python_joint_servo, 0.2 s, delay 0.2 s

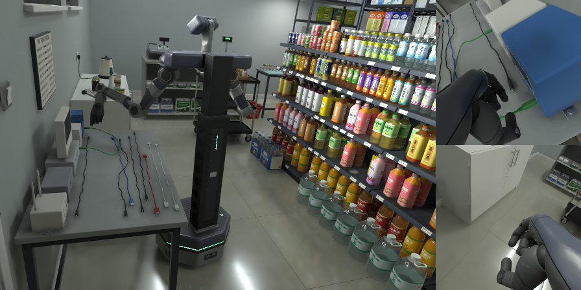R joints 87 36 -71 113 54 -80 12, 439 -273 158, 0 34 -94, 100 -1 0, 10, tips 17 29 106, 17 65 108, 6 43 74, -10 40 66, -21 39 60. L joints 48 40 -18 62 -25 -112 125, 367 589 62, 10 21 -97, 95 -31 3, 10, tips 18 -29 106, 17 -65 108, 6 -44 74, -10 -40 66, -22 -39 59. Torso joints 612. Base. Camera -1601 978 752, 76 -53 -37, -53 -84 10
right.servo_j([1.515, 0.633, -1.241, 1.977, 0.946, -1.401, 0.218])
right.gripper.move(0.010)
right.move_thumb(0.017, 0.029, 0.106)
right.move_index(0.017, 0.065, 0.108)
right.move_middle(0.006, 0.043, 0.074)
right.move_ring(-0.010, 0.040, 0.066)
right.move_little(-0.021, 0.039, 0.060)
left.servo_j([0.829, 0.701, -0.310, 1.080, -0.444, -1.948, 2.173])
left.gripper.move(0.010)
left.move_thumb(0.018, -0.029, 0.106)
left.move_index(0.017, -0.065, 0.108)
left.move_middle(0.006, -0.044, 0.074)
left.move_ring(-0.010, -0.040, 0.066)
left.move_little(-0.022, -0.039, 0.059)
torso.move(0.612)
base.move(0.000, 0.000, 0.000)

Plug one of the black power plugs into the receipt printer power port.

right.servo_j([1.516, 0.633, -1.241, 1.977, 0.947, -1.401, 0.216])
right.move_thumb(0.018, 0.029, 0.107)
right.move_middle(0.006, 0.044, 0.074)
left.servo_j([0.830, 0.682, -0.312, 1.127, -0.452, -1.978, 2.164])
left.move_index(0.017, -0.065, 0.107)
left.move_ring(-0.010, -0.040, 0.065)
left.move_little(-0.021, -0.039, 0.059)
